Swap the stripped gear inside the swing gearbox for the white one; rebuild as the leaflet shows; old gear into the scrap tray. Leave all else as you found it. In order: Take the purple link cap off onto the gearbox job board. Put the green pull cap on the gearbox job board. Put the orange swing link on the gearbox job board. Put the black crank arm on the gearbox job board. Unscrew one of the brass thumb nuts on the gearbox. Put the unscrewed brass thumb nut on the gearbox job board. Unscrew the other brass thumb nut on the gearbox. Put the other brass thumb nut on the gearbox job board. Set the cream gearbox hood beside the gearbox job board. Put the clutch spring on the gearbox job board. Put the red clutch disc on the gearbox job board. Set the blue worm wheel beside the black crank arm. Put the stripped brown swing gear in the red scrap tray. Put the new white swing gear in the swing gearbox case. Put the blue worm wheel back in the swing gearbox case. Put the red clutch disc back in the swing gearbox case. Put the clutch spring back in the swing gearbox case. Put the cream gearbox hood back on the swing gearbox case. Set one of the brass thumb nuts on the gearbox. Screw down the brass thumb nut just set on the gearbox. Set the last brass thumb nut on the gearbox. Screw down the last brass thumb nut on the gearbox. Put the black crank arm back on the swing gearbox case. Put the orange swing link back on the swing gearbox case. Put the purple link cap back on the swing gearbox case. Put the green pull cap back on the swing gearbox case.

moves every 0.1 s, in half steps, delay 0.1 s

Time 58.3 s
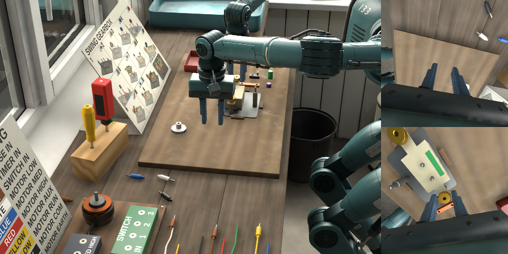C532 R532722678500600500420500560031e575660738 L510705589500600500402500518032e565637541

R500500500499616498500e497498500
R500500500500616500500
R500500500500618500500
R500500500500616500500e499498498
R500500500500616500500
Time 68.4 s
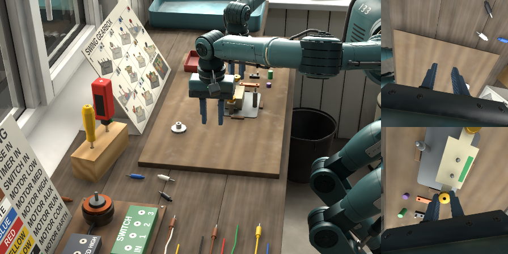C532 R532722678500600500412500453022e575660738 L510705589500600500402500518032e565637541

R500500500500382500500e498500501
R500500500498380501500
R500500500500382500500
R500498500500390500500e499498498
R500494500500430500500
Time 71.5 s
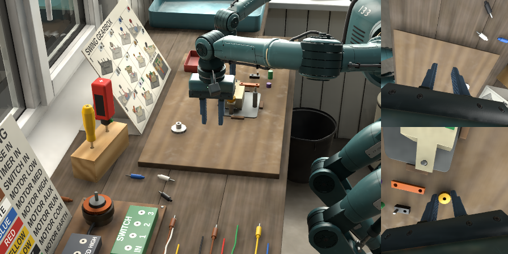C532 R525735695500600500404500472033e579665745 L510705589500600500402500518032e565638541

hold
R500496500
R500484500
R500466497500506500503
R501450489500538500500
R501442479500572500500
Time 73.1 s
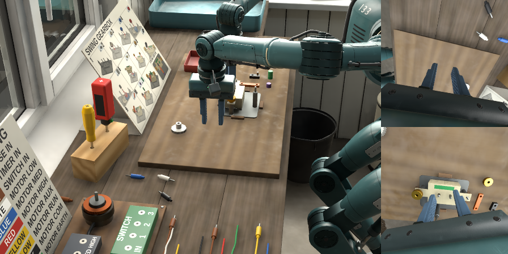C532 R525717661500600500493500600038e569656724 L510705589500600500402500518032e565637541

R504496429500592500500
R503498441500578500500
R501500463498548501500
R499500486498518501500
hold
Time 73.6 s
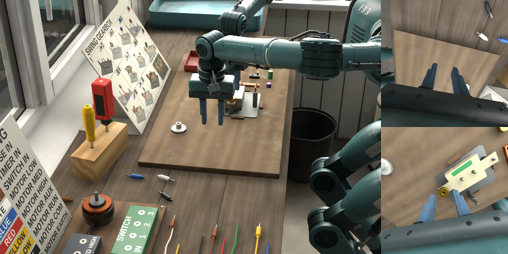C532 R526717646500600500555500584038e566656710 L510705589500600500402500518032e565637541

hold
R500520500
R498538501
R498536501
R500520500500500500462
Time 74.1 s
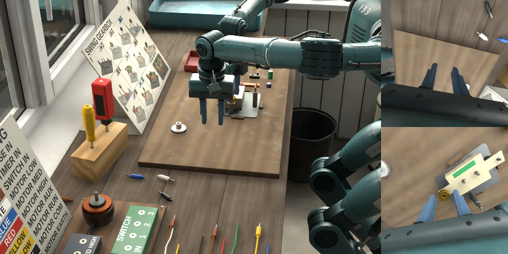C532 R526721646500600500555500584038e566659710 L510705589500600500402500518032e565637541

hold
hold
hold
hold
hold
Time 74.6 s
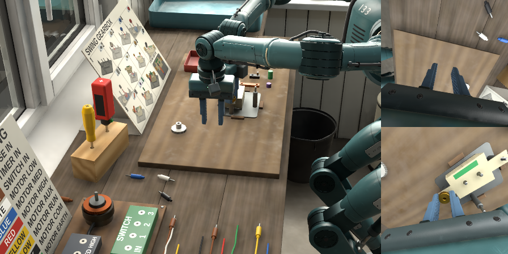C532 R526723646500600500555500584022e566660710 L510705589500600500402500518032e565637541

R500500500500492500500
R500500500500452500500e498496501
R500500500500408500500
R500500500500386500500
R500500500500382500500e500500503
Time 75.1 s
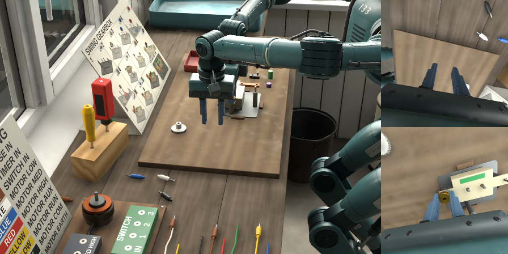C532 R526723646500600500514500599022e566660710 L510705589500600500402500518032e565637541

R500500500500380500500
R500500500500382500500
R500500500498382501500e500498503
R498500501498382501500
R500500503500380500500
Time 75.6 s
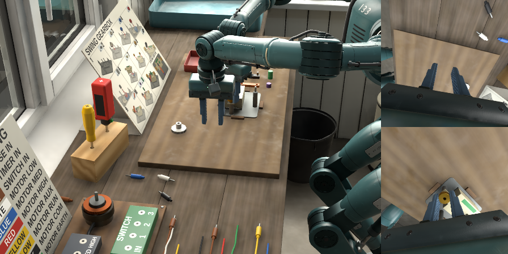C532 R526723646500600500419500559022e566660709 L510705589500600500402500518032e565637541

R501500502501380502500
R501500502498380501500e498498501
R498500501498382501500
R498500501500382500500
R498500501501380502500e501498502
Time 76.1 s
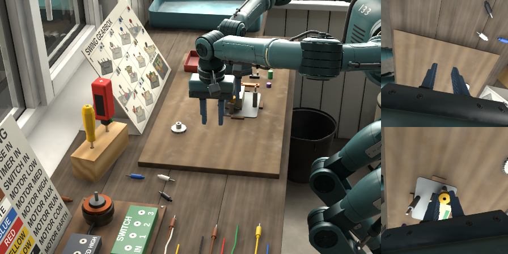C532 R526723646501600500410501457022e566661709 L510705589500600500402500518032e565637541

R500500503500380503500
R498500501498380501500
R498500501500382500500e500498500
R500500500500382500500
R500500500498380501500
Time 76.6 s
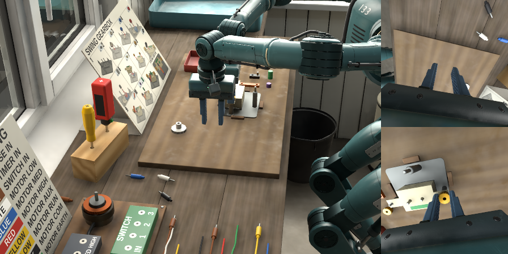C532 R526723646501600500496500400022e566661709 L510705589500600500402500518032e565637541

R500500500498388501500e500498503
R500500500500428500500
R500500500500472500500
hold
hold
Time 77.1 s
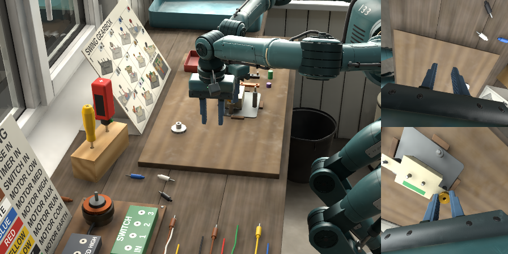C532 R526723646500600500557500418022e566661709 L510705589500600500402500518032e565637541

R500500500500502500510
R500500500500502500509
hold
hold
R500500500500506500500
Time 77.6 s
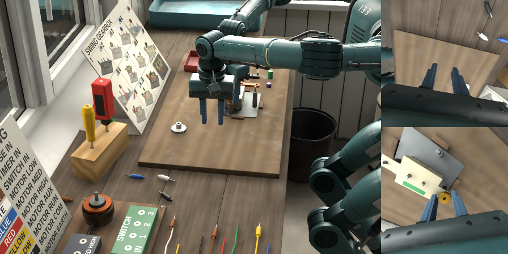C532 R526723646500600500557500418031e566661709 L510705589500600500402500518032e565637541

R500500500500546500500
R500500500500590500500
R500500500500612500500
R500500500500616500500e499496498
R500500500500616500500
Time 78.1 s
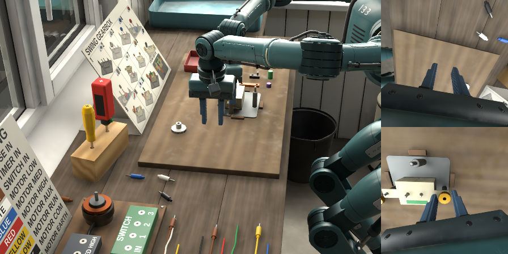C532 R526723646500600500496500400031e566661709 L510705589500600500402500518032e565637541

R500500500500616500500
R500500500500616500500e499498498
R500500500500616500500
R502498499500616500500
R502500499499616498500e498496501
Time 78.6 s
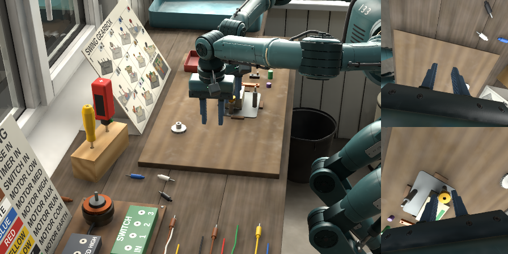C532 R526723646500600500416500445031e566661710 L510705589500600500402500518032e565637541

R500500500500616500500
R498500501502616499500
R500502500500616497500
R500500500500616500500e499498498
R500500500500618500500
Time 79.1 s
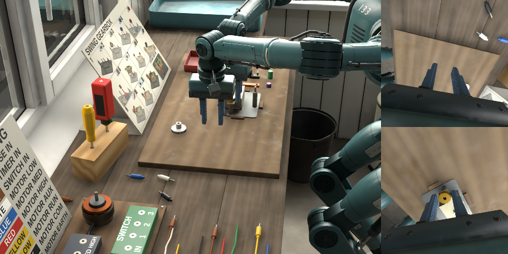C532 R526723646500600500411500545031e566661709 L510705589500600500402500518032e565637541

R500498500500616500500e500496503
R500502500500616500500
R500500500500616500500e498496501
R502500499500616500500
R500500500500616500500e498496501
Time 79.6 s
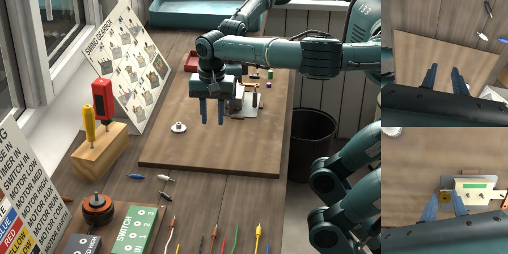C532 R526723646500600500496500600031e566660709 L510705589500600500402500518032e565637541

R500500500499616498500
R500500500500616500500e500496503
R500500500500616500500
R500500500500616500500e500494500 Le501500502
R500500500500618500500
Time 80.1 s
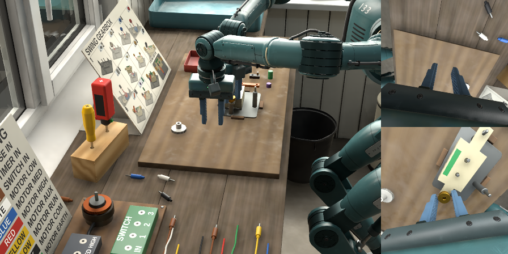C532 R526723646500600500590500543031e566659709 L510705589500600500402500518032e565637541

R500500500500608500469
R500498500500570500500
hold
R500500500500504500500
R500500500500492500500
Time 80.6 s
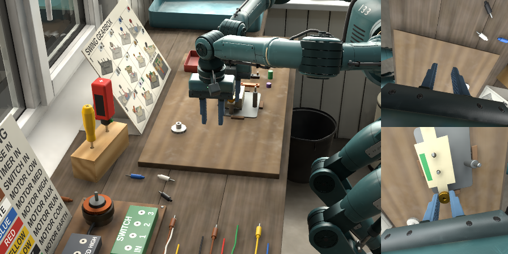C532 R526723646500600500598500482022e566659709 L510705589500600500402500518032e565637541

R500500500500452500500e501494502
R500500500500410500500
R500500500500388500500
R500500500500384500500e501500502
R500500500500384500500
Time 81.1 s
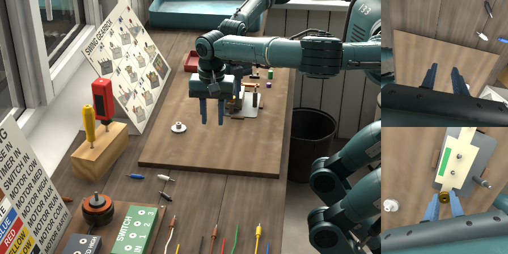C532 R526723646500600500589500545022e566659709 L510705589500600500402500518032e565637541

R500500500500384500500
R500500500500384500500
R500500500500384500500e500500503
R500500500500384500500
R500500500500384500500
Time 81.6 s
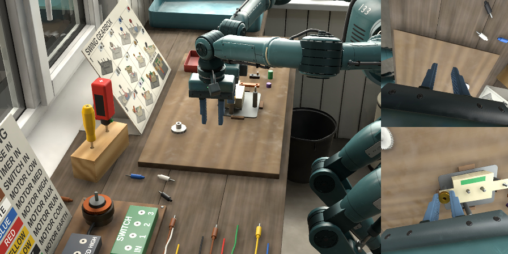C532 R526723646500600500505500600022e566660709 L510705589500600500402500518032e565637541

R500500500498384501500e498500501
R500500500498384501500
R500500500500382500500
R500500500500384500500e500500500
R500500500500384500500
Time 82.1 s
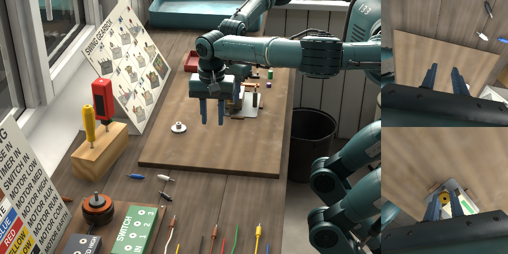C532 R526723646500600500415500553022e566661709 L510705589500600500402500518032e565637541

R500500500500384500500
R500500500500384500500e500500500
R500500500500384500500
R500500500500384500500
R500500500500382500500e500496500
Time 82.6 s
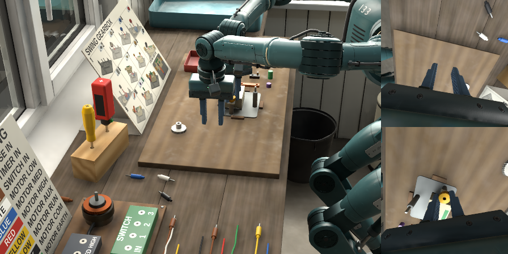C532 R526723646500600500412500453022e566661709 L510705589500600500402500518032e565637541

R500500500498382501500
R500500500498384501500
R500500500500384500500
R500500500498384501500e500496503
R500500500498384501500
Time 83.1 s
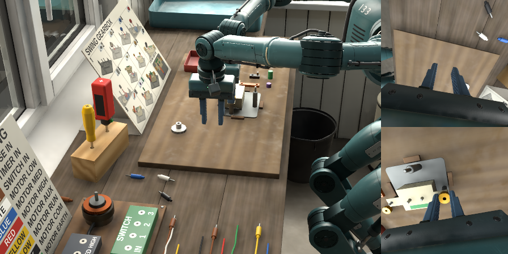C532 R526723646500600500498500400022e566661709 L510705589500600500402500518032e565637541

R500500500500392500500
R500500500500430500500
hold
R500500500500496500500
hold
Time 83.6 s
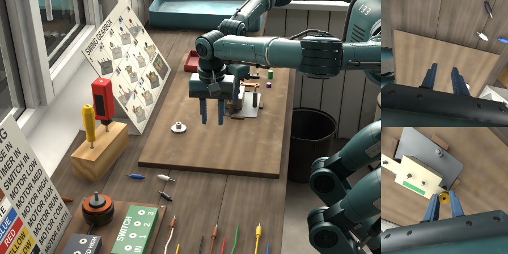C532 R526723646500600500557500418022e566661709 L510705589500600500402500518032e565637541

R500500500500500500510
R500500500500500500509
hold
hold
R500500500500508500500
R500500500500546500500
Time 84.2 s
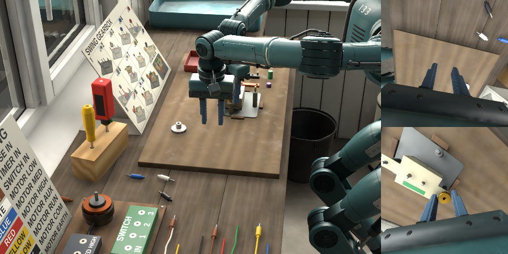C532 R526723646500600500557500418031e566661709 L510705589500600500402500518032e565637541

R500500500500588500500e499494498
R498500501500612500500
R500498500500616500500
R500500500500616500500
R500500500500616500500e499496498
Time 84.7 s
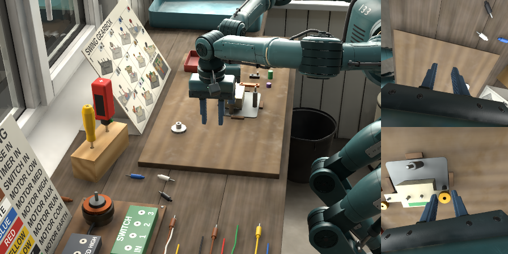C532 R526722646500600500486500401031e566661709 L510705589500600500402500518032e565637541

R500500500500618500500
R500500500500616500500
R500502500499616498500e498496501
R500500500499616498500
R500498500500616500500
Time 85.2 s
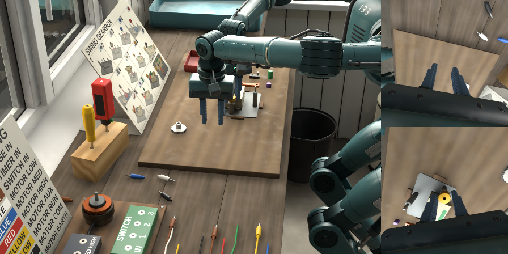C532 R526723646500600500407500464031e566660710 L510705589500600500402500518032e565637541

R500500500502616499500
R500500500500616500500
R502500499500616500500e500496503
R500500500500616500500
R500500500500616500500
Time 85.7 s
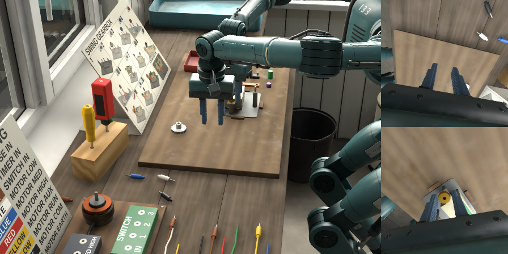C532 R526723646500600500423500563031e566660710 L510705589500600500402500518032e565637541

R500502500499616498500e499498498
R500500500499616498500
R500500500500616500500
R500502500500616500500e500496500 Le501500502
R500500500500616500500
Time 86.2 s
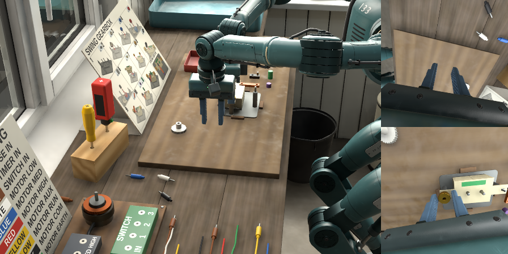C532 R526723646500600500517500599031e566660710 L510705589500600500402500518032e565636541

R500498500500616500500
R500498500500616500500e501496502
R500500500500618500500 Le499510496
R500500500500616500500
R500500500499608498469
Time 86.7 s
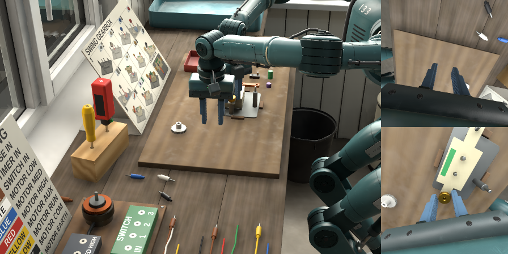C532 R526723646500600500590500543031e566659709 L510705589500600500402500518032e565637541

R500500500499570498500
hold
R500500500501504502500
R500500500501492502500e501494502
R500500500500452500500e501494502
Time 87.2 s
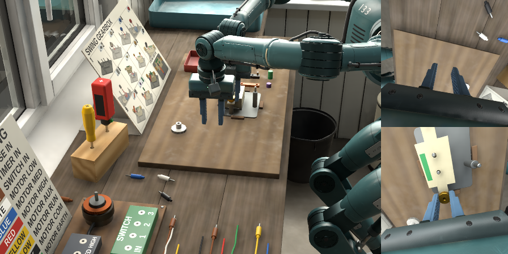C532 R526723646500600500598500482022e566659709 L510705589500600500402500518032e565637541

R500500500500410500500
R500500500500388500500
R500500500500384500500e501502502
R500500500498384501500
R500500500498384501500
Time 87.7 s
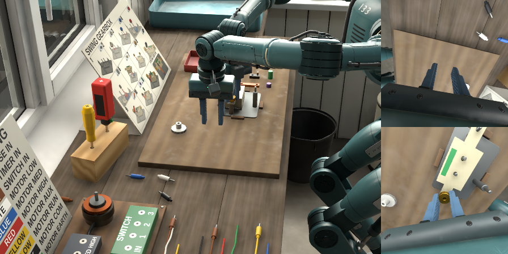C532 R526723646500600500584500554022e566659709 L510705589500600500402500518032e565637541

R500500500498384501500e498500501
R500500500498384501500
R500500500498384501500
R500500500498384501500e498502501
R500500500500384500500
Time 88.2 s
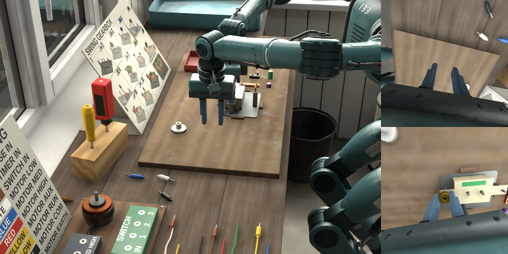C532 R526722646500600500495500600022e566660709 L510705589500600500402500518032e565637541

R500500500500384500500
R500500500498384501500e500500503
R500500500498384501500
R498500501500384500500
R498500501500384500500e500498500
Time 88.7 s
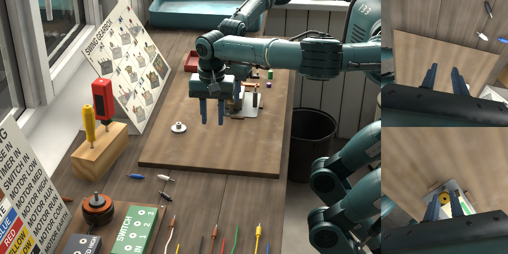C532 R526722646500600500410500544022e566660709 L510705589500600500402500518032e565637541

R501500502500384500500
R501500502500384500500
R501500502500384500500e500498503
R498500501498382501500
R498500501498384501500
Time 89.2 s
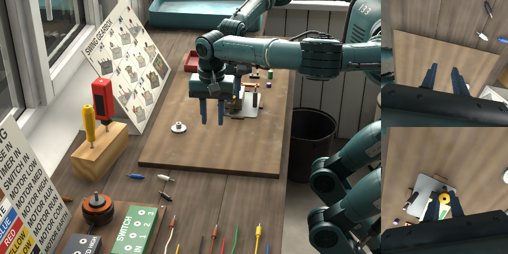C532 R526722646501600500417501444022e566660709 L510705589500600500402500518032e565637541

R498500501498384501500
R500500500498384501500e501498504
R500500500498384501500
R500500500498384501500
R500500500498390501500e500496503
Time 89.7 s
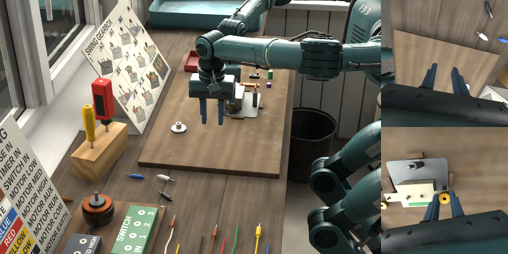C532 R526722646501600500508500400022e566661709 L510705589500600500402500518032e565637541

R500500500498430501500
hold
R500500500500496500500
hold
hold
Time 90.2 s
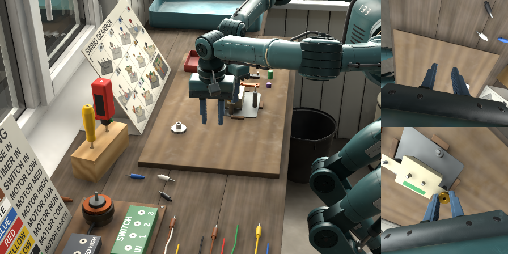C532 R526722646500600500557500418022e566660709 L510705589500600500402500518032e565638541

R500500500500500500510
R500500500500500500509
hold
hold
R500500500500508500500
